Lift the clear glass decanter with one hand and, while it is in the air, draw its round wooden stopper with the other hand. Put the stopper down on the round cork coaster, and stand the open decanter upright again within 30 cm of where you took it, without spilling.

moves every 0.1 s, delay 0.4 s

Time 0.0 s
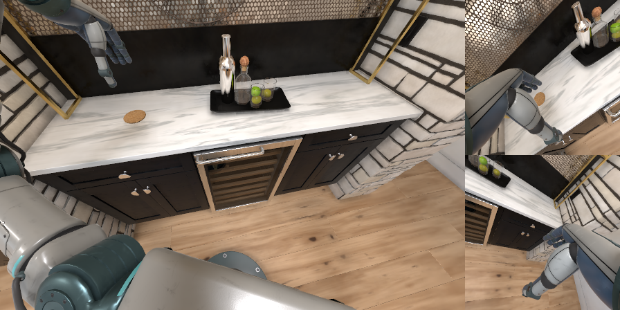C552 R634543271500600501523499597093t515490622i521603619m504605623r487605619l472601598e627569206 L436540342500600501514501401093t515510622i521397619m504395623r487394619l472398598e393556279

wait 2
Li501500500r500508502l500502501
Li502500500m501500500r500536501l501519507
Li502500500m502500500r501558485l504543503
Lr503559464l508560482
Lr504537462l509547467
Lr503515473
Ll503506488
Lr500501495l501501498
Ll501501498
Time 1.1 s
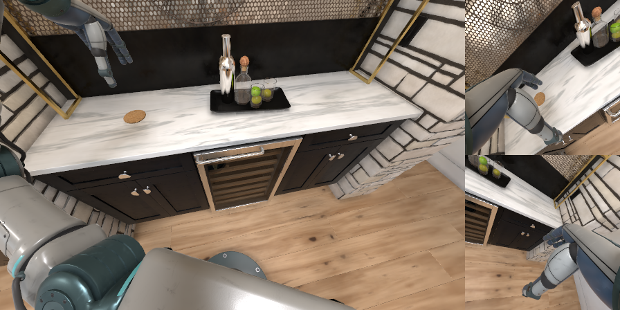C552 R634543271500600501523499597093t515490622i521603619m504605623r487605619l472601598e627569206 L436540342500600501514501401093t515510622i523397619m506395623r489454606l476443602e393556279

Ri501500500r500493502l500498501
Ri502500500m501500500r500464501l501481507 Lr500500498
Rm502500500r501442485l504457503 Ll501500498
Rm502500500r503440464l509440482
Ri501500500r504463462l509453467
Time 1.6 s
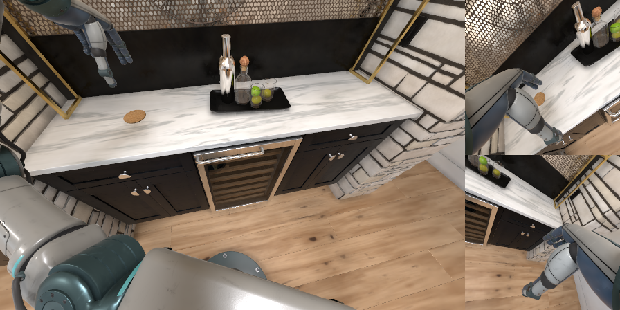C552 R634543271500600501523499597093t515490622i521603619m504605623r487605620l472601598e627569206 L436540342500600501514501401093t515510622i523397619m506395623r491468579l481467573e393556279

Rr503485473
Rl502495488
Rt500501500i500499500m500499500r500499495l502498494 Lt500499500i500501500m500501500
R500502502498498496500t500512500i500490503m500488500r500500497 L505501503501501502500t500488500i500511503m500512500
R501504504496495489500i500490503 L512504507502503505500
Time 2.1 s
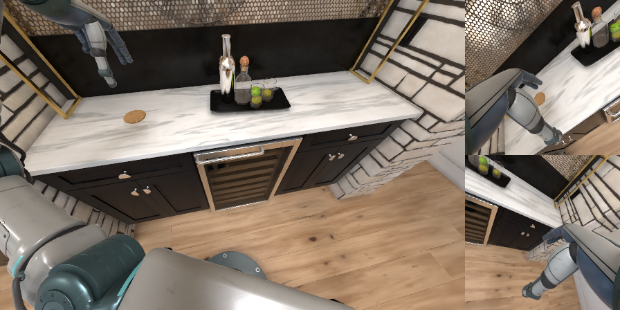C552 R634543271500600501523499597093t515490622i524603619m506605623r491533587l480536581e627569206 L436540342500600501514501401093t515510622i523397619m506395623r491468578l481468571e393556279

R502508507492491480500t500511500m500489500 L522507513504506509500t500489500m500511500
R503511510488488473500t500512500i500490502m500489500 L530509518505508512500t500488500i500513502m500512500
R504511513486486469500t500511500i500488501m500488500 L535511521506509513500t500489500i500511501m500512500
R504509514486485466500t500509500i500488501m500488500 L538512522507509514500t500491500m500512500
R503507515486485466500t500506500i500491500m500495500 L538512522507509515500t500494500i500503500m500505500
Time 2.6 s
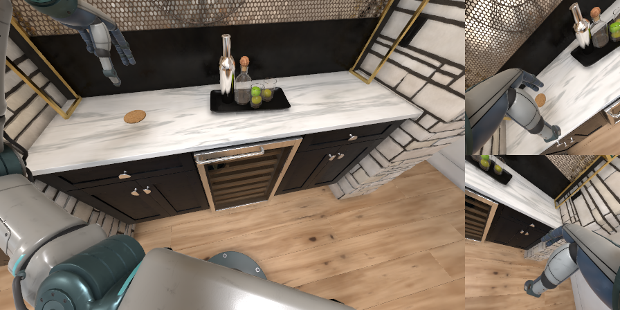C552 R635545272511599497518501598079t515501622i524594622m506594623r491532578l482532571e627569206 L439541344495600503511504401078t515499622i523406622m506406623r491468578l481468571e395555282

R502505516485484466500t500505500i500498500m500496500 L538512521507510515500t500495500i500504500m500504500
R502503517485484466500t500504500i500500499 L537512521507510515500t500502500i500501500
R500501518485484466500t500499500i500499500 L537512522507510515500t501491498i500509499m500509498r500501498l501500498
R498500520484484465500t500501500i500498500 L538512522508510515500t500498500i500503500m501501500r500501500l501500500
R497498521485485466500t500502499i500497500m500497499 L537512521508510515500t500493499i500504500m500503499l501500500
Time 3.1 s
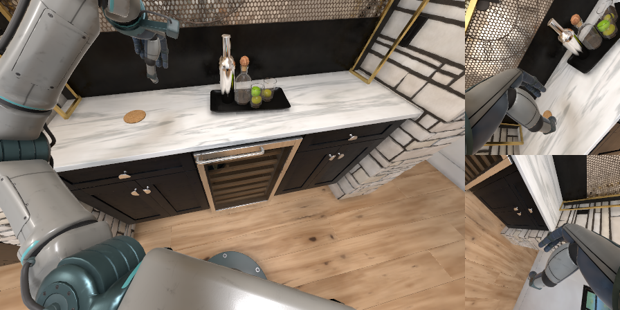C552 R638548278563576486500519598052t515513622i524580623m506580623r491532578l482532571e627568208 L455546355473595515494514401052t515486622i523418623m506421623r491468578l481468571e403553290

R494497523485485466500t501513497i499492499m500492498r500499496l501500497 L538513522507510515500t501480495i499510499m500509498r500501497l501500498
R492496524485485466500t500504499i500497499m500497499r500499499l501500500 L537513522507510514500t499502500i500498500m500497500r500499500l501500501
R489496525484484466500t500497501i500502500m500503501r500500501 L536513521507510514500r500499501
R487496527484484466500l500501502 L536513521507510515500
R485497527485485466500 L536513522507510515500t500505501
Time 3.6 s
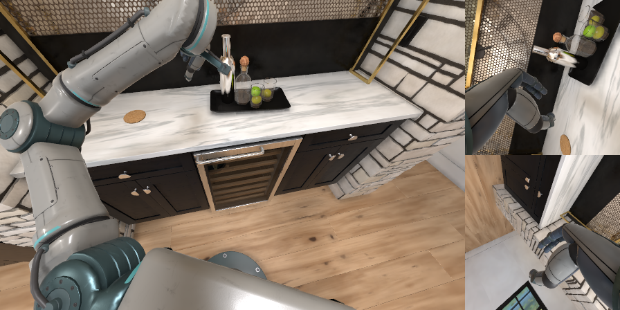C552 R639546289598518496494549587046t515517622i524578623m506577623r491532578l482532571e627569209 L475552368451581533471521407041t516481622i523424623m506425622r491469578l482468570e415551301

R483498527485485466500 L536513522507510515500
R479499528484485465500 L536514522507510515500
R477500529485485465500 L536513522508510515500
R474502530485484465500r500500499 L536513522508510515500
R472504529485484465500 L535513522507510515500
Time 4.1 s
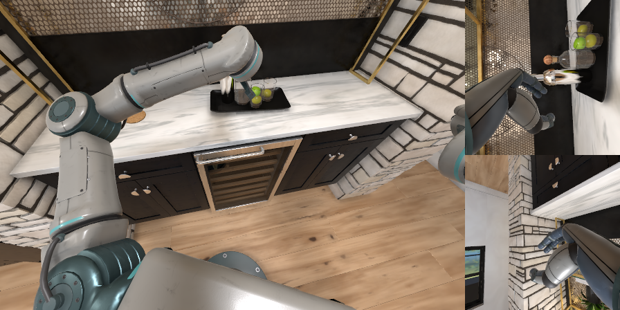C552 R631542305584454530514571569044t515518622i524577623m506577623r492532579l482533571e627572209 L496558382438557554447520418045t515482622i523422623m506422622r491468579l482468571e433553310

R471507528485485465500 L534514522507510515500
R471508528486485465500 L534513522507510514500
R470511528486484465500 L531512520506509513500
R468514527486484465500 L526511518505508512500
R468516525486485465500 L519507513504506509500
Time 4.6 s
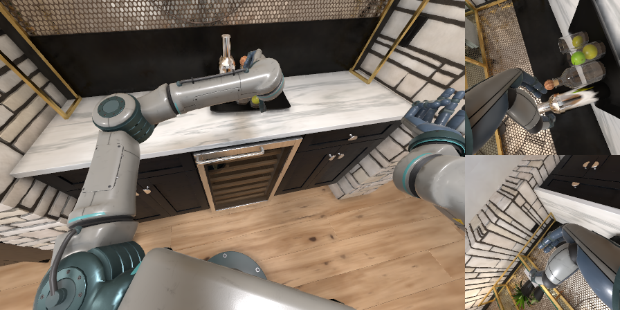C552 R617541321535429561541570558045t515517622i524577623m506577623r492532578l482533571e627574208 L513564393436534569430513429045t515483622i523422623m506422622r491468579l482468571e445557314

R467518524487485464500 L513505509503505506500
R469521523487484464500 L507502506502503503500
R470524523487484464500
R471525521488484465500
R472525520488485465500e501487523
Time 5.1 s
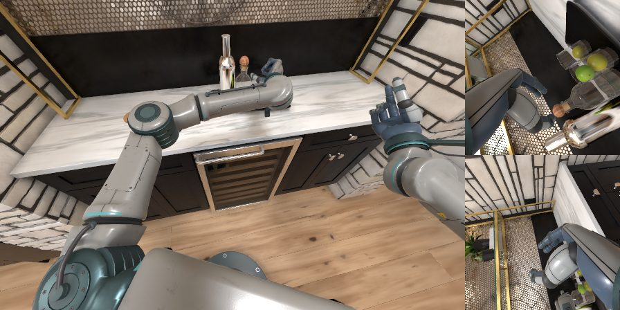C552 R595549337466449579567545558045t515517622i524577623m506577623r492532578l482533571e628573210 L530569404442511581419501442045t515483622i523422623m506422622r491468579l482468571e459563316

R475524517490486467500e500485521
R480523513492488472500
R486517510494491478500
R490512507495494484500
R494507504497496491500
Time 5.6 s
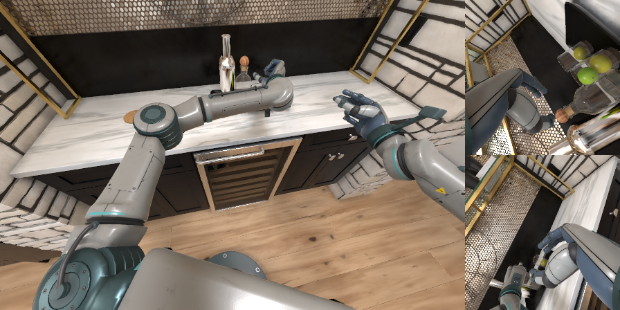C552 R577564348427502568568513572045t515517622i524577623m506578623r492532578l482533571e628567220 L531570405443509582418500443045t515483622i523422623m506422622r491468579l482468571e460563316

R498503501
hold
hold
L499501501
L495504507500501500500
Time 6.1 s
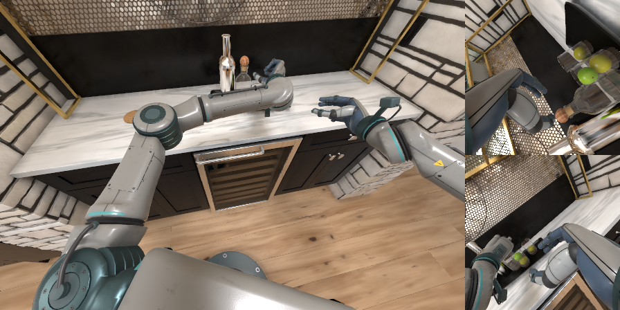C552 R571572352423530557559500580045t515517622i524577623m506578623r492532578l482533571e627560226 L531569405443509582418500443045t515483622i523422623m506422622r491468579l482468571e460563316

L490509515
L484514525500502500500
L480516531500503500500
L479514532
L481508530
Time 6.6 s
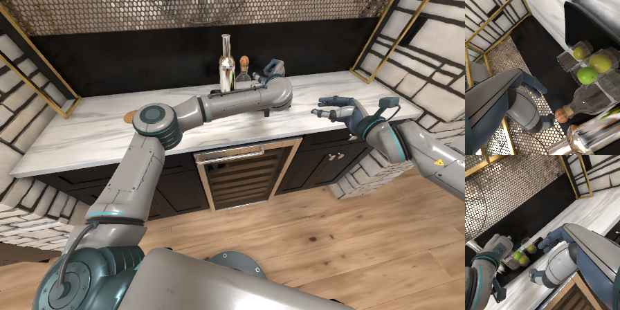C552 R571572352423530557560500580045t515517622i524577623m506578623r492532578l482533571e627560226 L530571407444509582417500444045t515483622i523422623m506422622r491468579l482468571e458565316

L484504526
L487502522
L489501517
L491500513
hold
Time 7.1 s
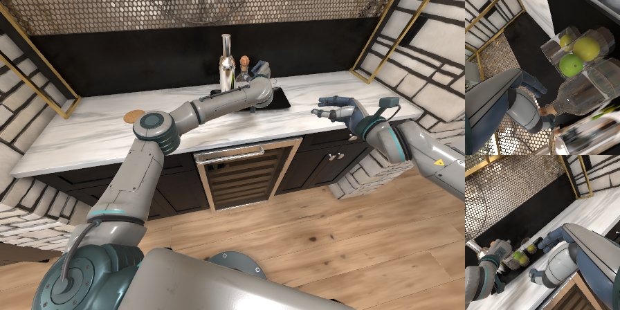C552 R571572351423530557560500580045t515517622i524577623m506578623r492532578l482533571e627560226 L519577423446509584416500446045t515483622i523422623m506422622r491468579l482468571e457570317

hold
L501500500
hold
hold
Lt500493500i500505500m500504500
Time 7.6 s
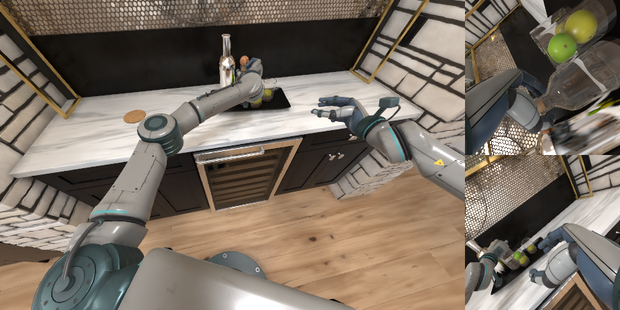C552 R571572351423530557560500580045t515517622i524577623m506578623r492532578l482533571e627560226 L515577430446509584416500446045t515483622i523422623m506422622r491468579l482468571e458571317

hold
Li500505500m500504500
Lt500496500i500505500m500504501
Lt500496500i500505500m500504501
Lt500501500i500505500m500505500
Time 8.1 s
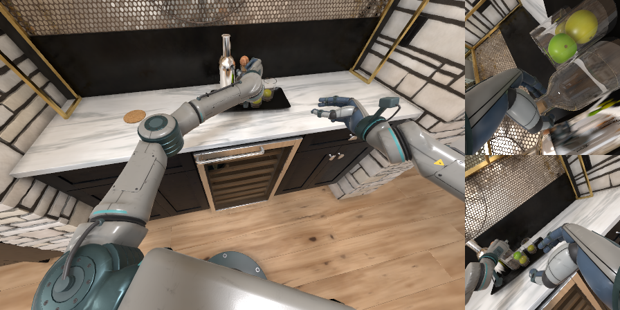C552 R571572351423530557560500580045t515517622i524577623m506578623r492532578l482533571e627560226 L515577430446509584416500446043t515481622i523423623m506423622r491468579l482468571e458571317

Li500501500m500506500
Lm500506500
Lt500498500i500502500m500501500
Lt501489497i500506499m500504498r500501498l501500499
Lt502484496i499508499m500506497r500501496l502501496
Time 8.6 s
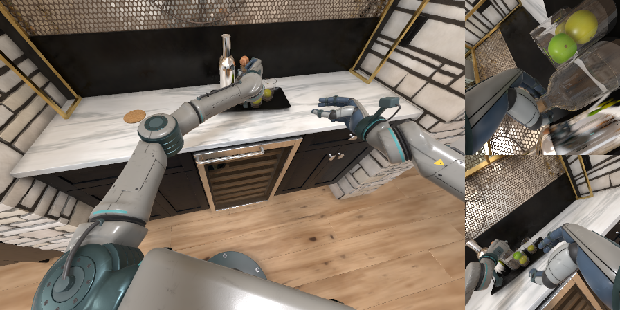C552 R571572351423530557560500580045t515517622i524577623m506578623r492532578l482533571e627560226 L515577430446509584416500446030t515476622i524431623m506431623r491468579l482468571e458571317

Lt501487496
Lt501486496i499508498m499507497r500501496l502501496
Lt502483495i499510498m499508497r500501496l501501496
Lr500501496l501501496
Lm500509497r500501496l501501496
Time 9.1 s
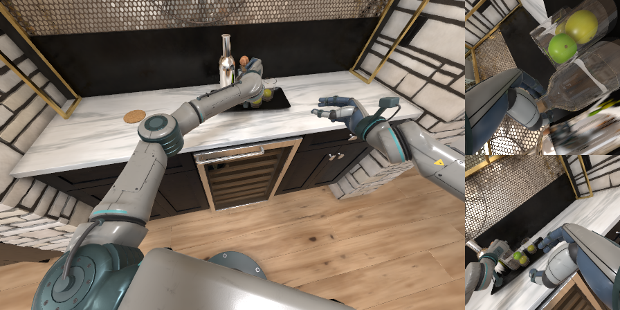C552 R571572351423530557560500580045t515517622i524577623m506578623r492532578l482533571e627560226 L515577430446509584416500446027t515475622i524432623m507433623r492469576l483469568e458571317

Lt502482495r500501496l501500497
L500499500t502481494i499510498r500501496l501500498
L501492503r500501496l500499498
L502485506r500501496
L503477508t501479493i499511497m499510496r500500496l500499499
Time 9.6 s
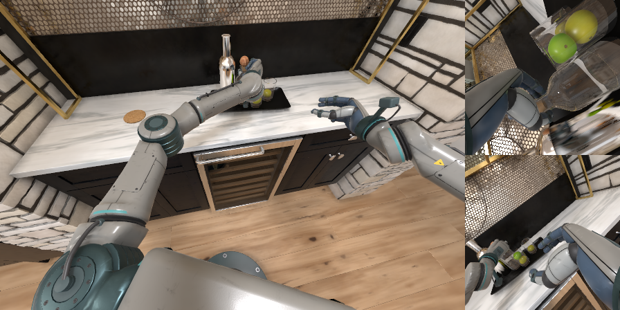C552 R571572351423530557560500580045t515517622i524577623m506578623r492532578l482533571e627560226 L515577430446509584416500446026t515475622i523433623m506434623r492470571l484471562e458571317

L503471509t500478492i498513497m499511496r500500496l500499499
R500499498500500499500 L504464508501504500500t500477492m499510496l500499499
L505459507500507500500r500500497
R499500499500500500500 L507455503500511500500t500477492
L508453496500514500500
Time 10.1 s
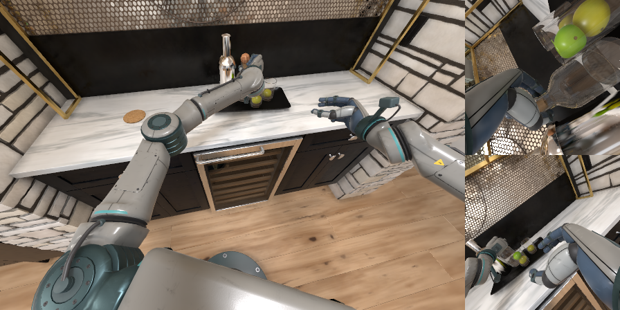C552 R571572351423530557560500580045t515517622i524577623m506578623r492532578l482533571e627560225 L516571433446509584416500446025t517474622i524433623m507435622r492471567l483470558e464568315

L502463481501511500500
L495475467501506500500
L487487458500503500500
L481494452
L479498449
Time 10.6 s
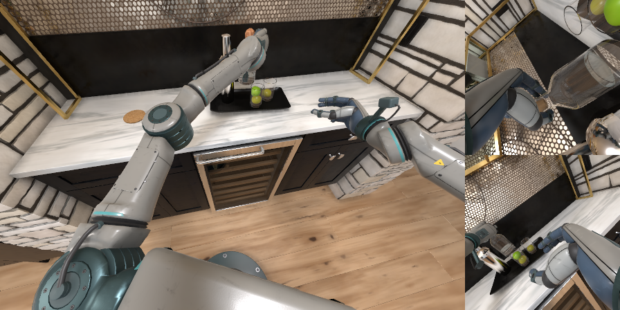C552 R571572351424531557560500580045t515517622i524577623m506578623r492532578l482533571e627560225 L520549434461509592408500461024t516474622i523434623m506435622r492471564l483469557e461560315

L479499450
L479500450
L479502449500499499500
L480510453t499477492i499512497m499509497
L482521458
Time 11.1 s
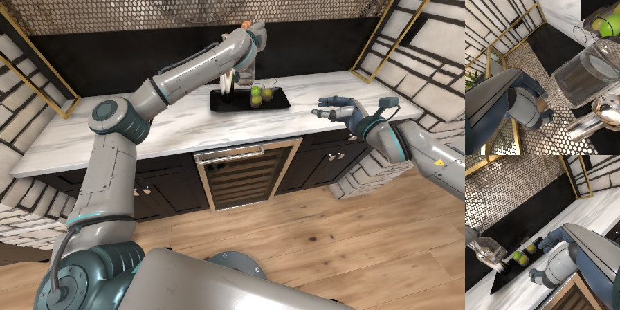C552 R571572351424531557560500580045t515517622i524577623m506578623r492532578l482533571e627560225 L513545410466508594406499466024t516474622i523434623m506435622r492471564l483469557e433558311

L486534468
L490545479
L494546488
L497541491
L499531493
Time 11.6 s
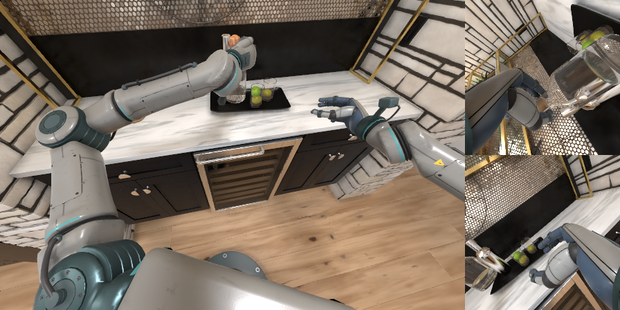C552 R571572351424531557560500580045t515517622i524577623m506578623r492532578l482533571e627560226 L503552386466508594406500466024t515474622i524434623m506434623r492471564l483469557e415561304

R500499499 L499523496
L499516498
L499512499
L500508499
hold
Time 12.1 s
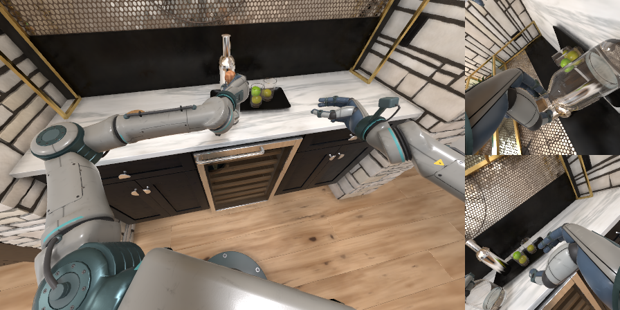C552 R571572351424531557560500580045t515517622i524577623m506578623r492532578l482533571e627560225 L501573380465509593406500465024t514474622i524434623m506434623r492471564l483469557e412568302

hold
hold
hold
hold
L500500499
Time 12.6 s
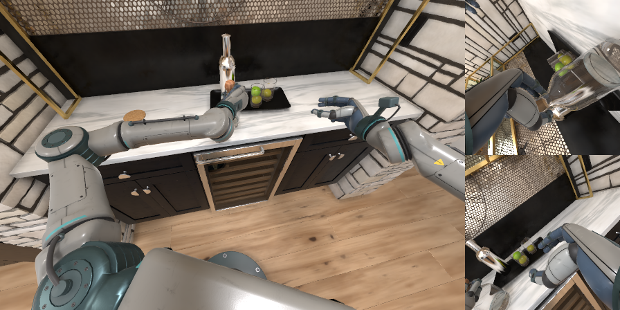C552 R571572351424531557560500580045t515517622i524577623m506578623r492532578l482533571e627560225 L500578380465509593406500465024t514474622i524434623m506434623r492471564l483469557e411569302

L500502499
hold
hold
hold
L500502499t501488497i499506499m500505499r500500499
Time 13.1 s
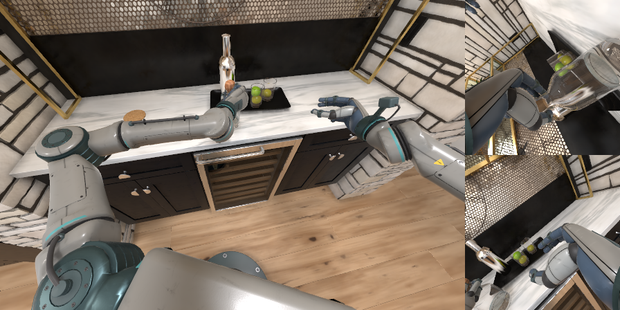C552 R571572351424531557560500580045t515517622i524577623m506578623r492532578l482533571e627560225 L500578380465509593406500465024t514474622i524434623m506434623r492471564l483469557e411569302

L500501498t501500500i501500500m501500500r500500499
Lt500502500i500498500m500498500r499500500
Lt500504500i500496500m500496500r499500500
Lt500509500i500489500m499489500r500500503l500500502
L501500499t501523499i500475499m500478500r500499507l500500508
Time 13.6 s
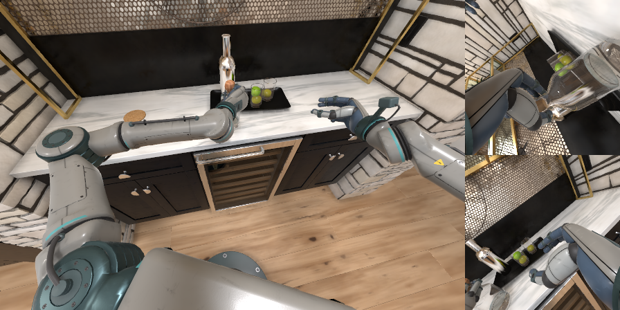C552 R571572351424531557560500580045t515517622i524577623m506578623r492532578l482533571e627560226 L500578380465508593406500465025t513474622i523433623m506434623r492471564l483469557e411570302

L504497491t501517499i500481499r500499505l500500505
L507493481t501509499i500490499l500499508
L510485473499500499500i500499500r500499503l500499505
L511479471496499497500l500498504
L508477479489497493500r500499503l500499502
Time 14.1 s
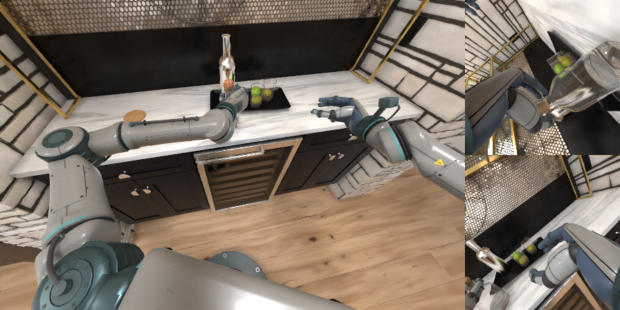C552 R571572351424531557560500580045t515517622i524577623m506578623r492532578l482533571e627560226 L501579379465509593406500465061t514491623i524414623m506416623r492471570l482469561e412569302

L504478490483495489500r499499503l500499502
L501476498480495486500r499499503
R498500501 L500475501479495486500l500500502
R489501504 L499475503479495486500
R478502508 L499475504480495486500r500500501
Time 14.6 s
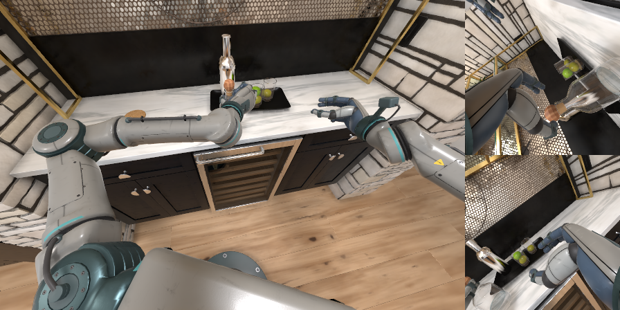C552 R571572352424531557560500580045t515517622i524577623m506578623r492532578l482533571e627560226 L505570367464521591407503462070t515495622i524410623m506410623r492469575l482468567e415563304

R466503512 L498476506480495486500l500500501
R457504515 L497478509480495486500
R453504516 L495480511480495486500
R452504517 L495481513480495486500l501500501
R453503517 L494483515480496486500
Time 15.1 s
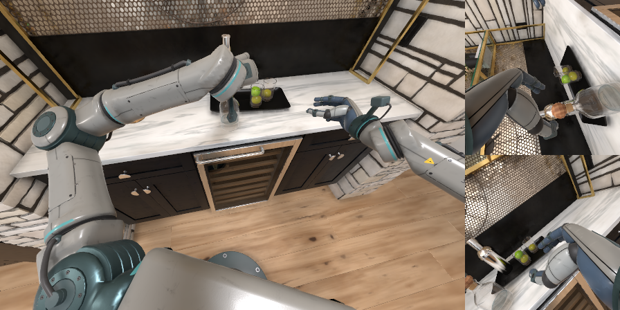C552 R565573354424531557560500580045t515517622i524577623m506578623r492532578l482533571e625558233 L505558367467562571414511451070t515495622i524410623m506410623r491469578l482468569e419556305

R453503516e480497541 L493485517480496486500
R452504516e477498540 L492487519480495486500l500500501
R453504516 L492488520481495487500
R458503514 L493491519484495489500
R464503512 L494492516487496491500
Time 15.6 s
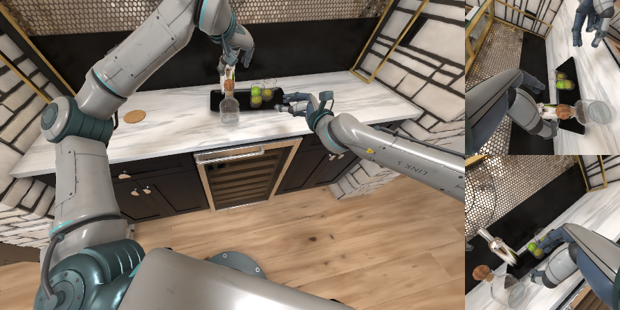C552 R542574361424531557560500580045t515517622i524577623m506578623r492532578l482533571e619554250 L503549372481588543421512440070t515495622i524410623m506410623r491469578l482468570e425554307

R474502509 L495494511490497493500
R483501505 L497496507494498495500
R492500502 L499498503497499498500
hold
L500500500
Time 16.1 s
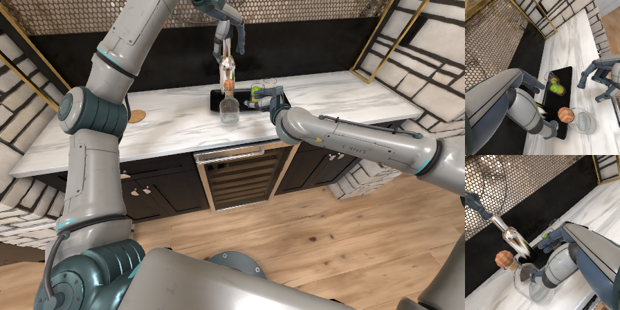C552 R518577370424531557560500580045t515517622i524577623m506578623r492532578l482533571e603551270 L500543381502600509429508430070t515495622i524410623m506410623r491469579l482468570e436549309

hold
hold
hold
R494502505
R487504510
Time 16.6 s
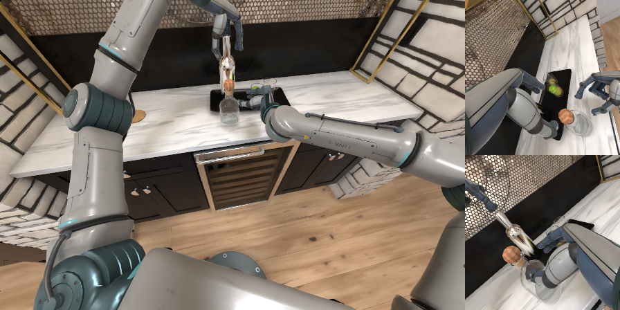C552 R514577371424531557560500580045t515517622i524577623m506578623r492532578l482533571e602551272 L499542382505600505430507429070t515495622i524410623m506410623r491469579l482468570e437549310

R481505514
R479505515
R479504514
R482502513
R486501510501500501500
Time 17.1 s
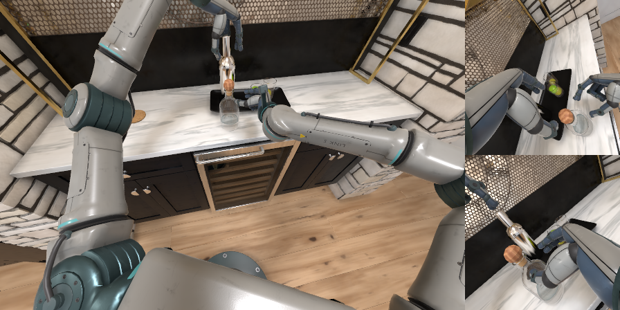C552 R511578374424531557560500580045t515517622i524577623m506578623r492532578l482533571e597552276 L499543382505600505430507429070t515495622i524410623m506410623r491469579l482468570e436549310

R490500507
R495499504
hold
hold
hold
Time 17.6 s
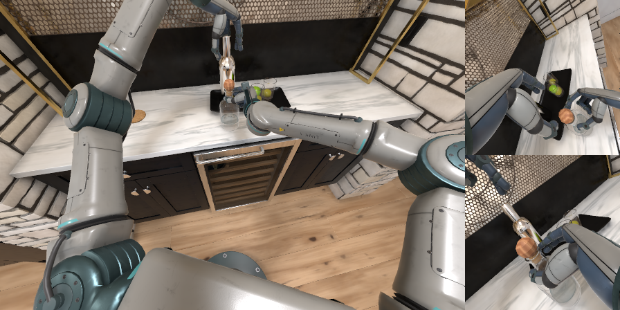C552 R501579380424531557560500580045t515517622i524577623m506578623r492532578l482533571e588553282 L499543382505600505430507429070t515495622i524410623m506410623r491469579l482468570e437549310

Rt500505500i500495500m500494500
hold
Rt500505500m500494500
Rt500505500i500496500m500494500
Rt499504500i500496500m500497500
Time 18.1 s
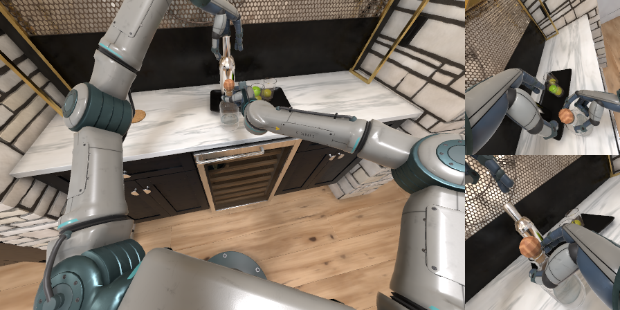C552 R500579381424530557560500580045t515517622i524577623m506577623r492532578l482533571e588553282 L499543382505600505430507429070t515495622i524410623m506410623r491469579l482468570e437549310

Rt499505499i500496500m500500499
Rt500505499
Rt500505499m500494499
Rt501513496i499493498m500489497r500499496l501499497
Rt502521492i499488497m500485495
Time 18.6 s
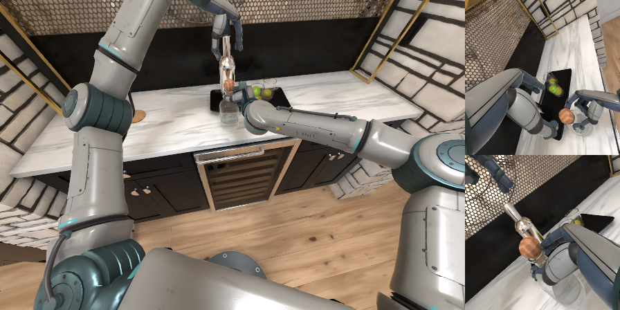C552 R500579381424530557560500580031t515525622i524570623m506570624r492532578l482533571e588553282 L499543382505600505430507429070t515495622i524410623m506410623r491469579l482468570e436549310

Rt502523491i499488497m499486495r500499496l502499496
Rr500499496l502500496
Rt502522492r500499496l502500496
Rm500486495r500499496l501499496
Rr500499496l501499496
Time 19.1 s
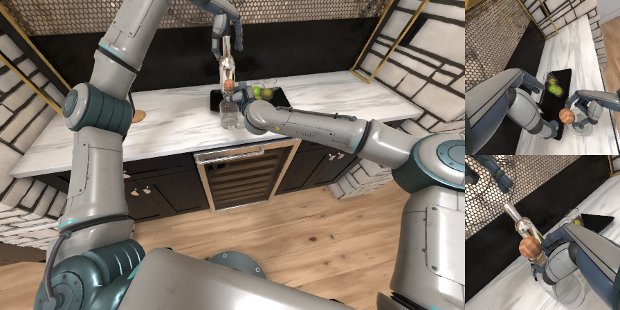C552 R500579381424530557560500580027t515527622i524568622m507569623r492531575l482532568e588553282 L499543382505600505430507429070t515495622i524410623m506410623r491469579l482468570e436549310

R500499500
R500491500r500499496l501500497e501498499
R500481500e500492497
R501470500r500499496l500500498e499485495
R501467499e498484495
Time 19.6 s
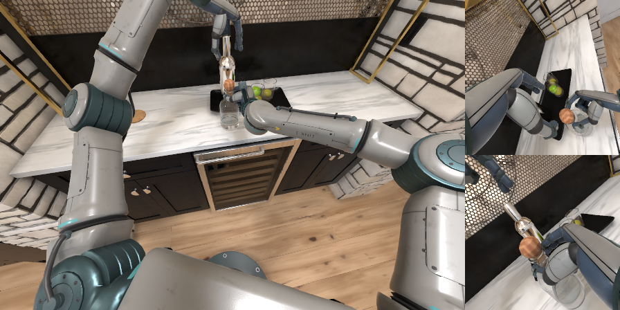C552 R500579381424530557560500580026t515527622i524568622m507569623r492529570l483530561e588553282 L499543382505600505430507429070t515495622i524410623m506410623r491469579l482468570e437549310

R500472498t505523492r500500497l500501499e498487496
R500480499e499491497
R500489500
Rr500501498
hold
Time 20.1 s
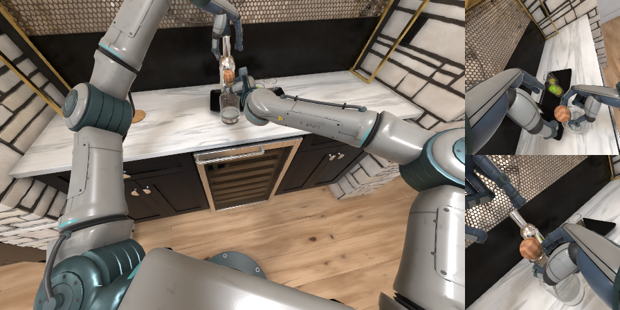C552 R500568381424531557560500580026t514527622i524567622m507569623r492528566l483530558e587547280 L499543382505600505430507429070t515495622i524410623m506410623r491469579l482468570e437549310

hold
hold
hold
Rt505523491
R501498498
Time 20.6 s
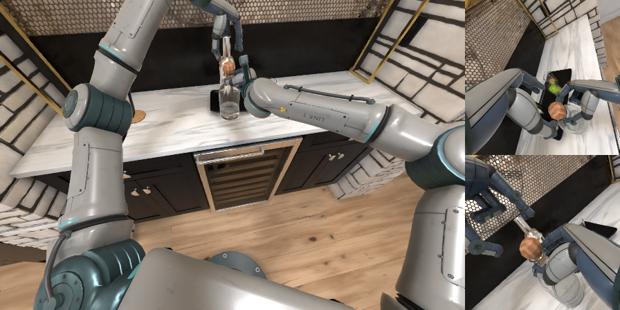C552 R500564381424531557560500580026t514527622i524567622m507569623r492529564l483531557e587546279 L499543382505600505430507429070t515495622i524410623m506410623r491469579l482468570e436549310

hold
hold
hold
R500499500 L500509498t500496500i500504500m500505500
L500518497
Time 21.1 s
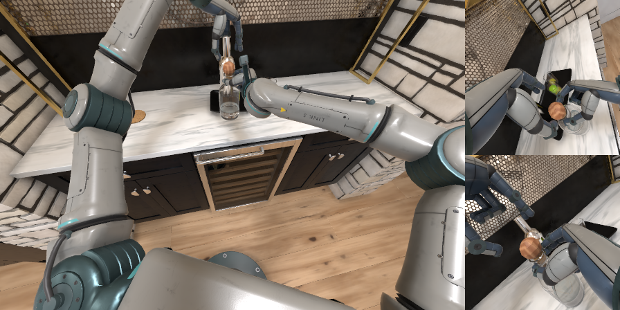C552 R500564381424530557560500580026t515527622i524567622m507569623r492529564l483531557e587546279 L499543382505600505430507429070t515495622i524410623m506410623r491469579l482468570e436549309

L499521498i500505500m500505500
L499520498t500497500i500505500m500505500
L500517498t500497500
L500513499t500497500
L500507500t500497500
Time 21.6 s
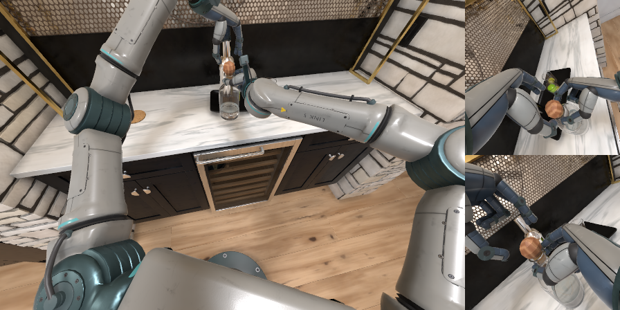C552 R500564381424530557560500580026t515527621i524567622m507569623r492529564l483531557e587546279 L499548381505600505430507429063t515492622i524414623m506414623r491469579l482468570e433553310

Rt505523492 L500502499i500503500m500502500r500500499
Lt501491499i500506500m500506499r500501496l501500498
Lt500499500i500499500m501500500r500500499l500500501
Li500498500m500498500
Li500497500
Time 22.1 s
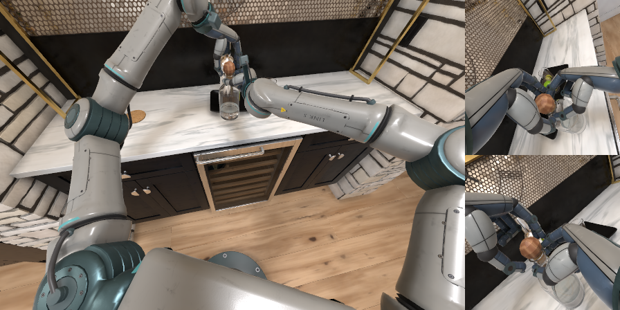C552 R500564381424530557560500580026t515527621i524567622m507569623r492529564l483531557e587546279 L499555381505600505430507429054t515487622i524418623m506418623r491469579l482468570e430557310

Lt500497500i500505500m500505500
Lm500505500
Li500505500m500505500
Li500505500m500505500
Li500505500m500505500
